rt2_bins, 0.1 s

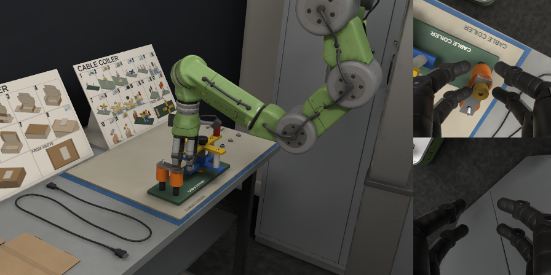R 117 -613 160, 0 1 -100, 65 -76 0, 36, tips 18 -26 147, 18 26 147, -18 26 147, -18 -26 147. L 397 179 126, 0 0 -100, -27 96 0, 27, tips 18 21 146, 18 -21 146, -18 -21 146, -18 21 147. Base. Camera -95 1259 737, 34 -85 -41, -91 -40 7

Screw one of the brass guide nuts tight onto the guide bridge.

0 128 128 128 128 128 128 182 128 128 128 128 128 128 128 128 128 128 128 128 130 126 128 128 129 168 200 128 128 128 128 128 128 128 128 128 128 128 128 128 128 128
